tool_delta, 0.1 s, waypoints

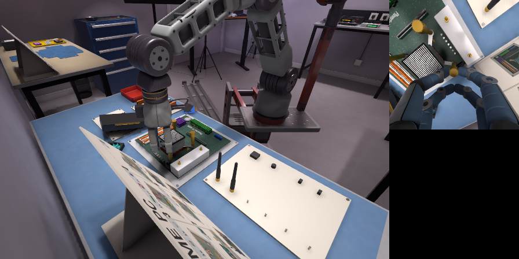R -94 360 419, 0 100 0, 16 0 -99, 12, tips 18 -14 146, 18 14 146, -18 6 143, -18 -6 143. Base. Camera 439, 0 59 81, 100 1 0

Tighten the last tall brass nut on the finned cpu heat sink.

R505488500500499584488t500512495i500483493m500492496r500508496 B500500500
